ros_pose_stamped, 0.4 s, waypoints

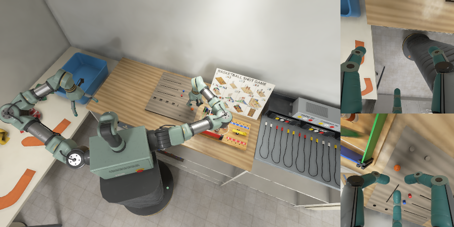R 364 -513 117, 0 0 -100, 57 82 0, 36, tips 0 -26 132, 22 13 133, -23 13 133. L 398 213 330, 0 0 -100, 0 -100 0, 142, tips 0 82 147, 71 -41 147, -71 -41 147. Base. Camera -309 -174 1277, 47 -11 -87, -23 -97 0
right_pose: {position: {x: 0.3642, y: -0.5126, z: 0.1166}, orientation: {x: -0.300, y: -0.954, z: -0.001, w: 0.003}}
right_gripper: {position: 0.0360}
right_thumb: {thumb_x: 0.0000, thumb_y: -0.0263, thumb_z: 0.1325}
right_index: {index_x: 0.0224, index_y: 0.0126, index_z: 0.1330}
right_middle: {middle_x: -0.0227, middle_y: 0.0129, middle_z: 0.1331}
left_pose: {position: {x: 0.3980, y: 0.2127, z: 0.3296}, orientation: {x: -1.000, y: 0.000, z: 0.000, w: 0.000}}
left_gripper: {position: 0.1421}
left_thumb: {thumb_x: 0.0000, thumb_y: 0.0820, thumb_z: 0.1466}
left_index: {index_x: 0.0711, index_y: -0.0411, index_z: 0.1465}
left_middle: {middle_x: -0.0711, middle_y: -0.0410, middle_z: 0.1465}
base: {forward: 0.0000, left: 0.0000, turn_left: 0.000}

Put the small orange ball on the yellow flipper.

right_pose: {position: {x: 0.3628, y: -0.5116, z: 0.0193}, orientation: {x: -0.300, y: -0.954, z: -0.002, w: 0.001}}
right_gripper: {position: 0.0358}
right_thumb: {thumb_x: 0.0000, thumb_y: -0.0259, thumb_z: 0.1332}
right_index: {index_x: 0.0221, index_y: 0.0125, index_z: 0.1329}
right_middle: {middle_x: -0.0219, middle_y: 0.0126, middle_z: 0.1331}
left_pose: {position: {x: 0.3991, y: 0.2127, z: 0.3290}, orientation: {x: -1.000, y: 0.000, z: 0.001, w: 0.000}}
